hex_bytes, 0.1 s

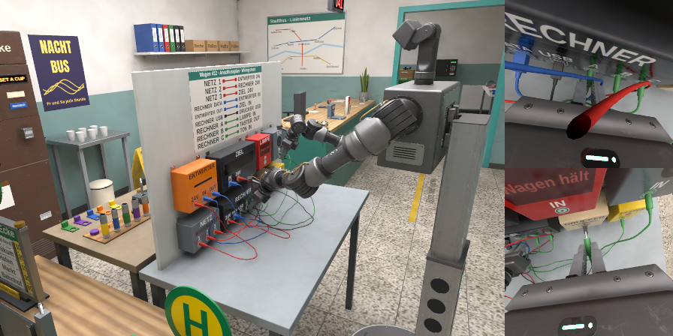R 145 511 1702, -32 89 34, 48 -16 86, 10. L -24 706 1520, -49 80 34, 48 -7 87, 10. Base. Camera 1622, -1 32 95, 100 3 0

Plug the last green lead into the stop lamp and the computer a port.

800800800800800800FFF800800800800800800FFF800800800
